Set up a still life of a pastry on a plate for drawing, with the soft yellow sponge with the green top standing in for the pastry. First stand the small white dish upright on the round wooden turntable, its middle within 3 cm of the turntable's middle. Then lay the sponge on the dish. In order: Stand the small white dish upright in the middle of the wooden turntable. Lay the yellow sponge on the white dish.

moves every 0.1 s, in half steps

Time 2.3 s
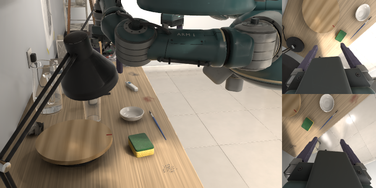C525 R530574493500600500558500581080e575535518 L481574441500600500558500581080e500537394

L500500500500500500460
R505502509 L501500510500500500460
R515506520e521498521 L503502528500500500460
R530510543 L505506555500506500500e502486546
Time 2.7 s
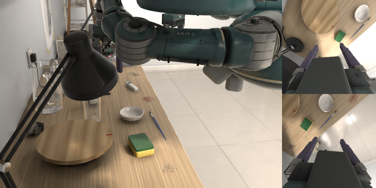C525 R532575495500600500558500581080e576535519 L481574444500600500558500581070e500537396

R545514563 L507512580500518500460e507484567
R555520581e571512553 L510518596500528500464e513488582
R561522587 L512524603501536502500
R561520587 L513530601501538502500
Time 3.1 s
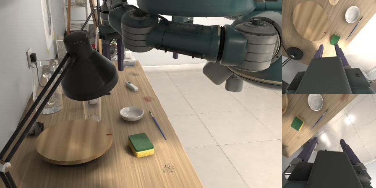C525 R543578510500600500558500581080e589537529 L483578462500600499572500569034e503534411

R560520582 L512534597503540501500
R550518570 L512532582502532499500
R537514551 L509526560502520499500
R520506529e526496509 L505516536501510502500
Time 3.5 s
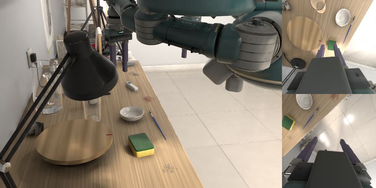C525 R551581522500600500558500581080e602540534 L485583476501600500583499555030e510535427

Re509494503
hold
hold
R500500500
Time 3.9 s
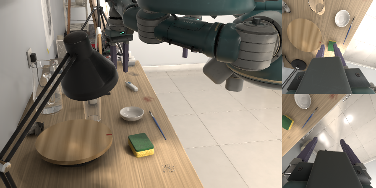C525 R552582523500600500558500581080e603539534 L486584478500600500584500554030e511535429

hold
L501508502500504500500
L502524508499516503500
L506548513497534505500
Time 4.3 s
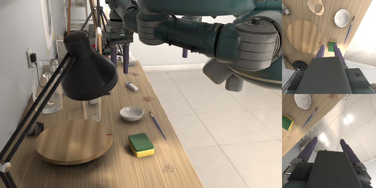C525 R552582523500600500558500581080e603539534 L486587478499600499588501548030e511535430

L500500500500500500500
hold
hold
hold
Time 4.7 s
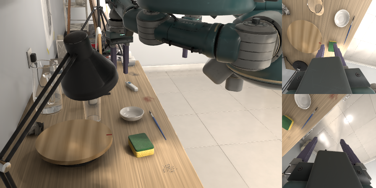C525 R552582523500600500558500581080e603539534 L486586478499600500586501551030e511536430

hold
R500502500 L501502502
R497512503 L509510510501506502500
R495526504e503498501 L519520519501514504500
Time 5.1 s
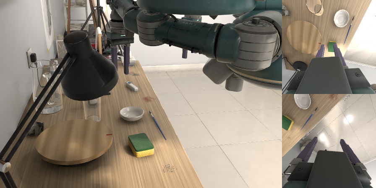C525 R552582524500600500558500581080e603539534 L486586479499600500587501550030e511536430

R493534504e503500501 L525528526500526506500
R492538507 L526532528501536508500
R492538507 L523532526501540510500
R491538505 L521532525504542511500
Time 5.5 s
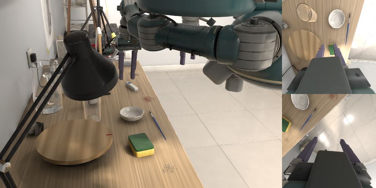C525 R550589525500600500558500581080e604540534 L491592484494600501595506531030e512540431

R491536505 L521534525504542511500
R491532505 L520534523504542511500
R495520504 L519534521501540510500
L519536519501540510500
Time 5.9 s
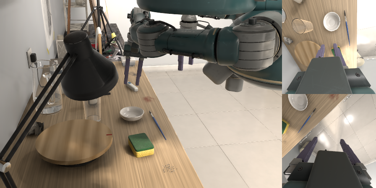C525 R549595526500600500558500581080e603543534 L495599488486599506599514501030e512544430

L519536519501542510500
L517538520504542511500
L516538518504542511500e498516492
L516540516501540510500e500514494
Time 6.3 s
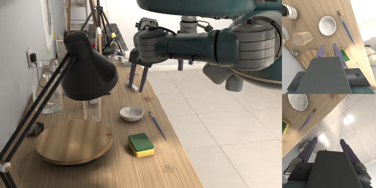C525 R549595526500600500558500581080e603543534 L499607492481598512594521474030e512548429

L515540514501540510500
L516542516501540510500
L515542514504542511500
L512542513504542511500
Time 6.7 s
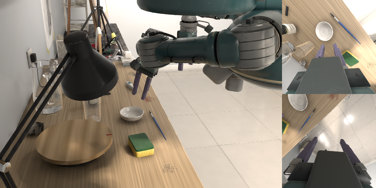C525 R549595526500600500558500581080e603543534 L501614495479596517584527452030e512551429

L512542511503542510500
L512542511501540510500
L512546511501536510500
L511548509501530508500
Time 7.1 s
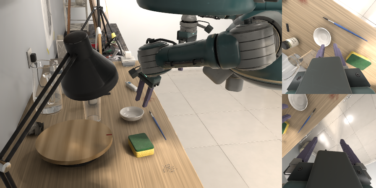C525 R549595526500600500558500581080e603543534 L503622497478594524566533433030e513556427

L510540505502518506500
L505526503501508502500
L503510501
hold
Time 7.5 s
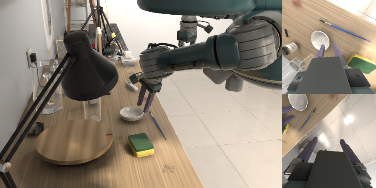C525 R549595526500600500558500581080e603543534 L505628497478594527559535427030e514559428

hold
L500500500
hold
L498506501
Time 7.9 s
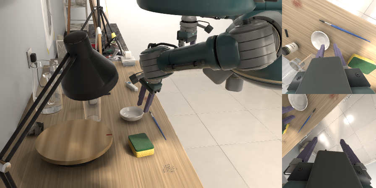C525 R549595526500600500558500581080e603543534 L505628497478594527560535427030e514559428

L495518504
L490534509
L486548515
L484552516
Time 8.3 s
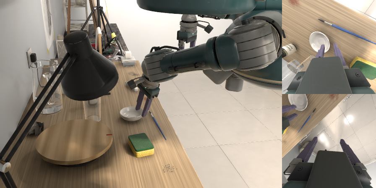C525 R549595526500600500558500581080e603543534 L503635499478594526560534427030e517561430

L487544512
L492532509
L494524508
L497518505
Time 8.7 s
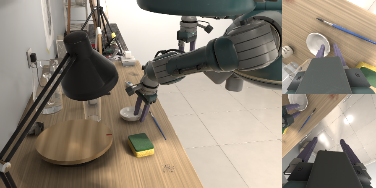C525 R549595526500600500558500581080e603543534 L501641501478594526560534427030e522565434

hold
hold
L498500501
hold
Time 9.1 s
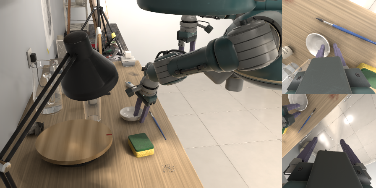C525 R549595526500600500558500581080e603543534 L501642501478594526560534427030e524565435

hold
L500500500500500500470
hold
hold
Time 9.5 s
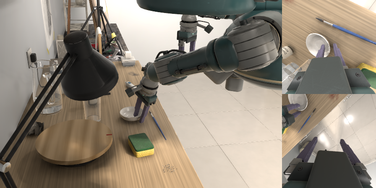C525 R549595526500600500558500581080e603543534 L501642502478594527560534427028e524565435

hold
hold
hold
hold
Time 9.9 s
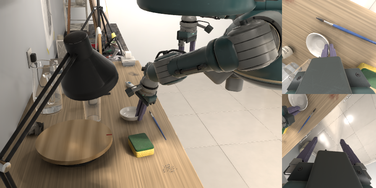C525 R549595526500600500558500581080e603543534 L501642502478594527560535428005e524565435

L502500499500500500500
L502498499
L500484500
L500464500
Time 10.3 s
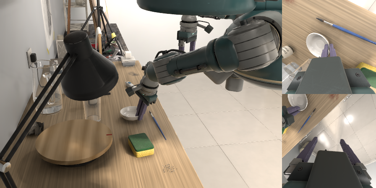C525 R549595526500600500558500581080e603543534 L501640501478594526560534428005e523565434

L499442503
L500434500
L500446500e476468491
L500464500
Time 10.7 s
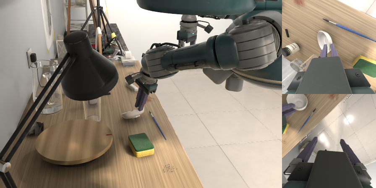C525 R549595526500600500558500581080e603543534 L501629501478594527559535428011e518560432

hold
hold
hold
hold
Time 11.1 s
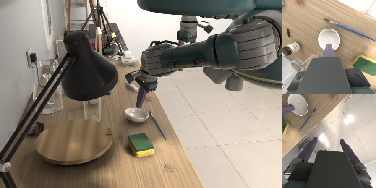C525 R549595526500600500558500581080e603543534 L501628501478594527560535428000e517558432

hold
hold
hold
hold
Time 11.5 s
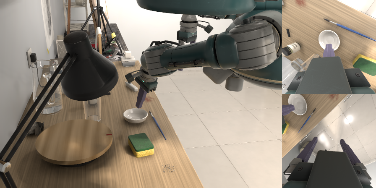C525 R549595526500600500558500581080e603543534 L501628501478594527560535428000e517558432

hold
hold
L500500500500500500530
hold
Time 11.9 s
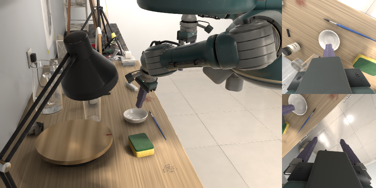C525 R549595526500600500558500581080e603543534 L501628501478594527560535428000e517558432

hold
hold
hold
hold
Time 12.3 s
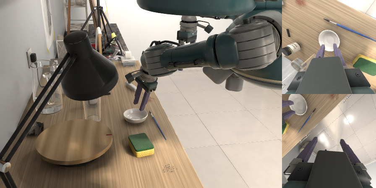C525 R549595526500600500558500581080e603543534 L501628501478594527560535428030e517558432

hold
hold
L501500497
L510504486
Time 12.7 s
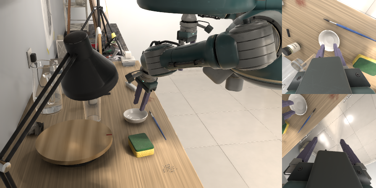C525 R549595526500600500558500581080e603543534 L501628501478594527560535428030e517558432

L521512474
L528532468
L526550471
L514554485
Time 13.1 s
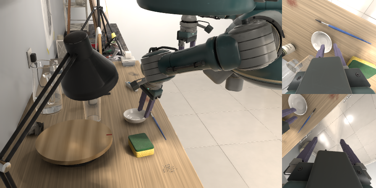C525 R549595526500600500558500581080e603543534 L505633496478594527560535428030e515561427

L500548500
L492536509
L492526509
L495514504
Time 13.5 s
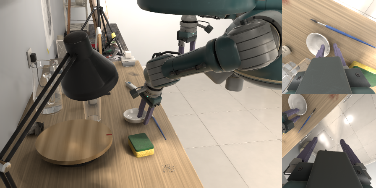C525 R549595526500600500558500581080e603543534 L505641497478594526560535427030e518565429

hold
L500500500
hold
L500500500500500500470
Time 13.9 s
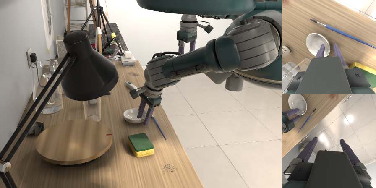C525 R549595526500600500558500581080e603543534 L505642497478594527560535428030e519565429

hold
hold
hold
hold
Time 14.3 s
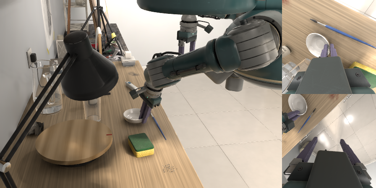C525 R549595526500600500558500581080e603543534 L505642497478594527560535428008e519565429

hold
L500500500
L500490500
L500472500
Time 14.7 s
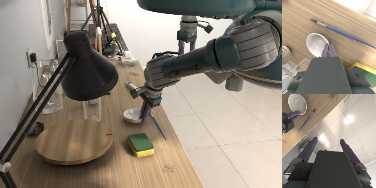C525 R549595526500600500558500581080e603543534 L505641497478594527559535427004e518565429

L498450501
L500436500
L500440500
L501456502
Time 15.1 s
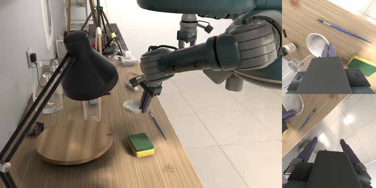C525 R549595526500600500558500581080e603543534 L505630497478594527560535427004e515560427

L500478500
L500492500
hold
hold
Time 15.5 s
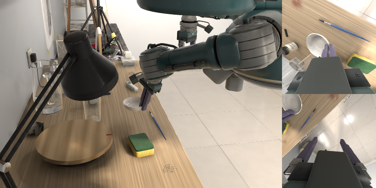C525 R549595526500600500558500581080e603543534 L505628497478594526560534428004e514559427

hold
Le505516494
L501500502503500501500e510534493
Le517548488
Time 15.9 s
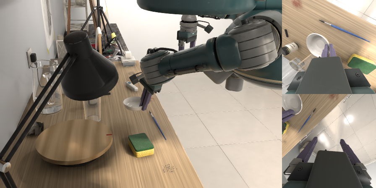C525 R549595526500600500558500581080e603543534 L505628497478594527560535428004e515562427

Le523548493
Le527546498
Le531544499
Le534542502
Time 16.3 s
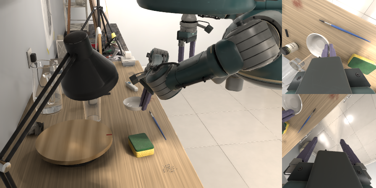C525 R549595526500600500558500581080e603543534 L505628497478594527560535428004e519571425

Le537540505
Le540536508
Le543534509
Le546530513
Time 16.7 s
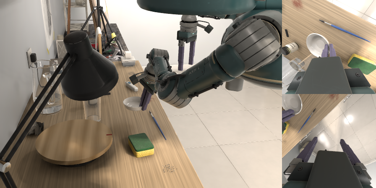C525 R549595526500600500558500581080e603543534 L505628497478594527560535428004e527578426

Le547526515
Le538516513
hold
hold
